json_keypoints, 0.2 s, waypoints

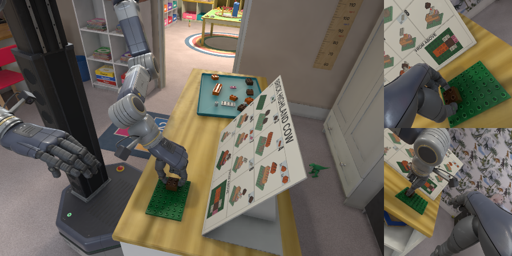R 345 -278 927, 43 8 -90, 85 30 44, 96, tips 15 -12 123, 21 106 124, 4 106 125, -13 107 122, -28 104 102. L 499 -113 811, 1 -1 -100, -95 -31 -1, 14, tips 14 -27 124, 15 -68 125, 6 -45 63, -10 -43 56, -22 -42 50. Base. Camera 717 -455 1311, -35 71 -61, 88 48 6
{"right": {"points": [293.2, -287.1, 1034.8, 296.0, -295.2, 901.8, 394.3, -259.9, 952.4], "thumb": [15.0, -12.0, 123.1], "index": [21.1, 105.7, 124.2], "middle": [3.9, 106.3, 125.3], "ring": [-12.5, 106.7, 121.6], "little": [-28.2, 104.4, 102.2]}, "left": {"points": [497.5, -112.7, 930.6, 482.9, -118.6, 810.4, 515.4, -108.2, 810.8], "thumb": [14.5, -27.0, 124.0], "index": [14.6, -67.6, 125.3], "middle": [6.4, -44.6, 62.9], "ring": [-10.5, -42.6, 55.7], "little": [-22.1, -42.0, 50.5]}, "base": [0.0, 0.0, 0.000]}

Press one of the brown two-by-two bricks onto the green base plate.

{"right": {"points": [293.3, -286.9, 1034.8, 296.1, -295.2, 901.8, 394.4, -259.9, 952.3], "index": [21.1, 105.6, 124.3], "ring": [-12.6, 106.7, 121.6]}, "left": {"points": [497.4, -112.7, 926.9, 489.4, -116.4, 806.8, 508.4, -110.3, 807.0], "thumb": [15.5, -50.0, 116.0], "index": [18.6, -44.6, 117.3], "middle": [6.4, -44.6, 62.8], "ring": [-10.2, -42.5, 55.9], "little": [-21.7, -42.0, 50.3]}}
